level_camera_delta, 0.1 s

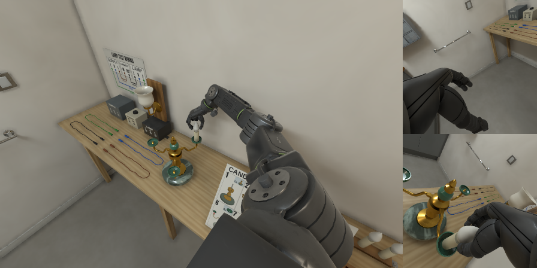R -25 530 652, 2 100 -1, -99 2 15, 30, tips 13 18 105, 20 59 105, 5 61 105, -8 34 55, -18 32 50. L -461 495 -111, 16 96 22, 80 0 -60, 65, tips 13 -1 104, 20 -78 106, 5 -78 105, -8 -34 55, -18 -33 50. Base. Head -53 41. Camera 1594, 0 66 75, 100 0 0

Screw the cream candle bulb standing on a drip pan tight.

R499500500500502500496t500499499i500495500m500494500r500500500l500500499 L500500500500500500499t500500500i500501500m500500500r500500500l500500500 B500500500
